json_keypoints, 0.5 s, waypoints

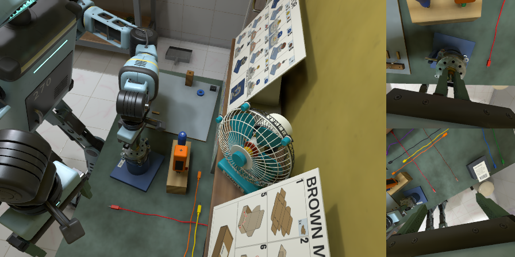R 499 -439 424, 0 -1 -100, -16 -99 0, 110. L 462 -102 173, -5 1 -100, -7 -100 0, 14. Base. Camera 727 -528 943, -11 58 -81, 95 30 9
{"right": {"points": [498.4, -438.7, 543.7, 509.1, -375.2, 423.4, 488.1, -503.4, 424.0]}, "left": {"points": [467.4, -103.3, 292.8, 460.4, -119.3, 172.8, 462.9, -85.4, 173.0]}, "base": [0.0, 0.0, 0.000]}

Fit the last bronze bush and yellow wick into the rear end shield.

{"right": {"points": [498.6, -438.9, 543.5, 509.2, -375.4, 423.2, 488.2, -503.7, 423.8]}, "left": {"points": [461.0, -102.6, 289.7, 460.4, -117.9, 169.7, 462.7, -86.5, 169.8]}}
